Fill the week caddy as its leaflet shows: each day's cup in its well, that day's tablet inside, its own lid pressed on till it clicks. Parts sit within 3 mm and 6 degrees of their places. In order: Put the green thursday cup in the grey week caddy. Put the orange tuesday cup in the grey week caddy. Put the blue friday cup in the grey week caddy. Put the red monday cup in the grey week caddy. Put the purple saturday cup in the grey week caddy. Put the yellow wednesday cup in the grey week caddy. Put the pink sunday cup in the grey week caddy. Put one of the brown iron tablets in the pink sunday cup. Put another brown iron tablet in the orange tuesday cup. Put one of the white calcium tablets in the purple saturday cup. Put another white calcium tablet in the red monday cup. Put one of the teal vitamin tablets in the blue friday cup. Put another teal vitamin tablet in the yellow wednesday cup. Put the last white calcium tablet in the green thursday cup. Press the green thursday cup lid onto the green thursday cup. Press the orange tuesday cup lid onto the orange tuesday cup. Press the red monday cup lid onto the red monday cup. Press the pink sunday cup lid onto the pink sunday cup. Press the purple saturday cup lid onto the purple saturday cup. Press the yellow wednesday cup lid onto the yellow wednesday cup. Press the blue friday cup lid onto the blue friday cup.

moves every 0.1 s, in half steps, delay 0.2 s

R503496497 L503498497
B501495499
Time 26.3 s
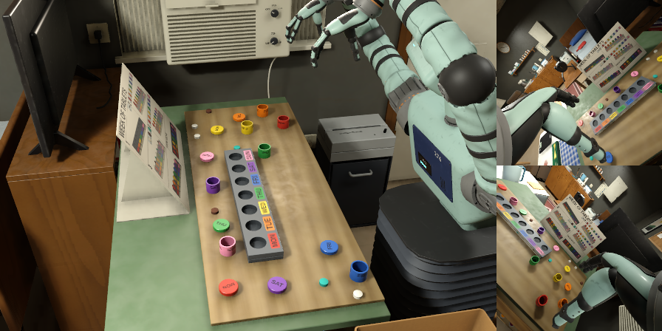C535 R539636607500600500402500478080t513490603i518589604m503590605e597649642 L545611510500600500598500522081t513510603i518411604m503410605e594596450

B504483496
B507468493
B509457490
B510451489
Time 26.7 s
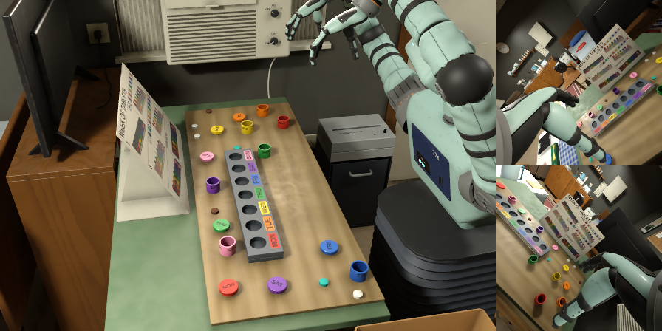C535 R539635610500600501402500479080t513490603i518589604m503590605e596649645 L544611513500600501598500521081t513510603i518411604m503410605e592596454

B510452489
B509460491
B506474494
hold
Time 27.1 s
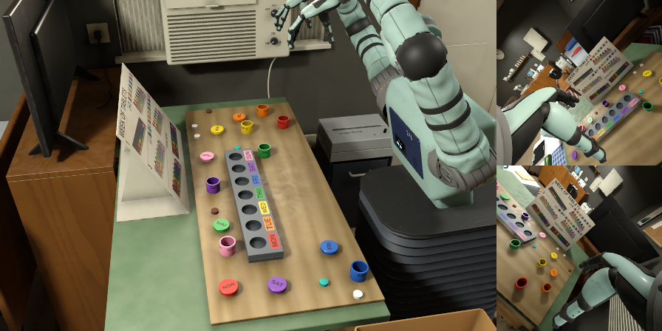C535 R532637637500600499402500482080t513490603i518589604m503590605e592649665 L534612540500600499598500518081t513510603i518411604m503410605e582596474

hold
hold
hold
hold
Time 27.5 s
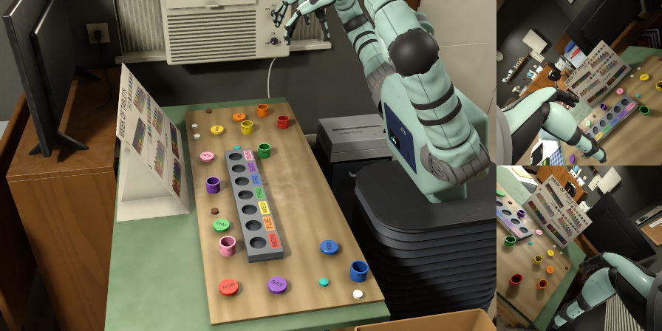C535 R532635639500600500401500483080t513490603i518589604m503590605e590648672 L533611541500600500599500517081t513510603i518411604m503410605e579596479

hold
hold
hold
hold
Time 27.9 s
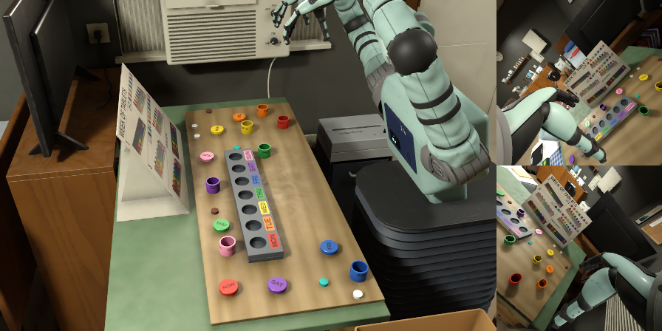C535 R531636640500600499401500483080t513490603i518589604m503590605e591649672 L532611543500600500599500517081t513510603i518411604m503410605e578596481

hold
hold
R500498500
R496502493500498500500
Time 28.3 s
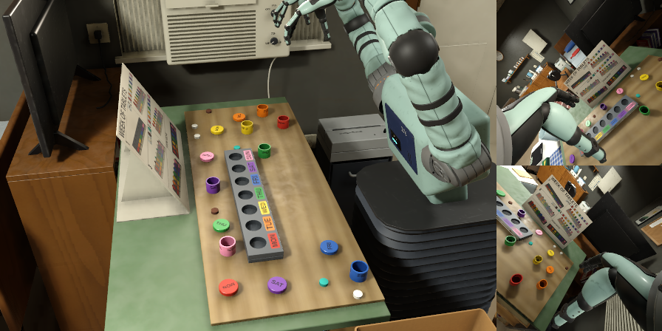C535 R532636639500600500401500483080t513490603i518589604m503590605e591649672 L533611542500600500599500517081t513510603i518411604m503410605e579596480

R493506485499498498500
R488508479499496496500e485500497
R482512476499494496500e479502497
R479518471499494496500e479504497
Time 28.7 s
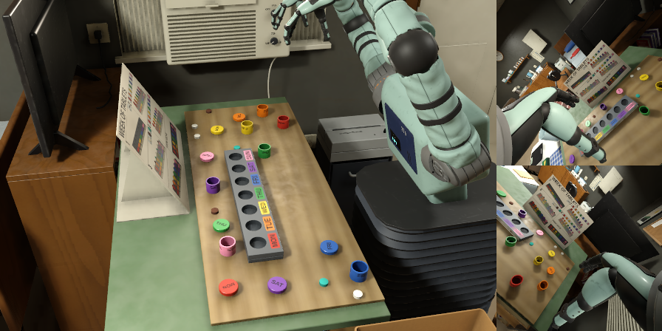C535 R530638638501600499402501482080t513490603i518589604m503590605e590649672 L533611542500600500599500517081t513510603i518411604m503410605e579596480

R475522466499494496500e481500495
R472524460499494496500e479496494
R471526459502494496500e475494492
R470530457502492496500e474494490
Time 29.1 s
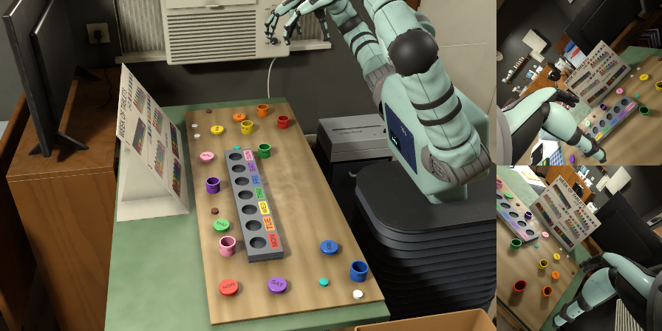C535 R524643631506600499403505477080t513490603i518589604m503590605e586649671 L533611543500600500599500517081t513510603i518411604m503410605e578596481

R469532456502492496500e477490491
R468532459503494497500e478488489
R471532462504496499500e481484490
R472534466504496499500e484484490
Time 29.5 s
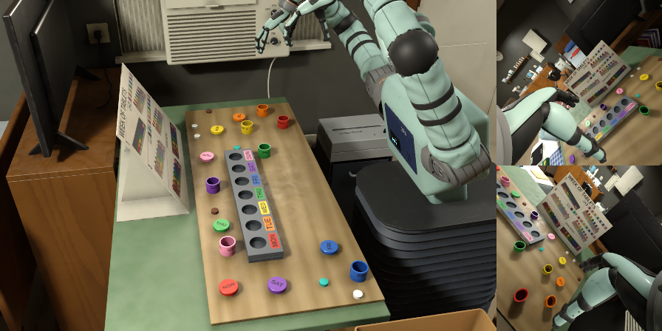C535 R517650622510600501404510472080t513490603i518589604m503590605e580647669 L533611542500600500599500517081t513510603i518411604m503410605e579596481

R471532472504498499500e488478489
R473534480504500502500e492482491
R475534489504500505500
R477532498504502505500
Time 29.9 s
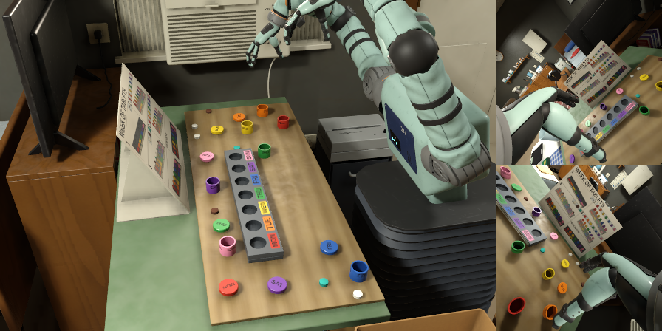C535 R510658616511599506405513471080t513490603i518589604m503590605e577642666 L533611542500600500599500517081t513510603i518411604m503410605e579596481

R481530508504504505500e499498498
R484528516504504505500e485536510
R487528521501506504500e530462493
R488528526499506506500e545440489
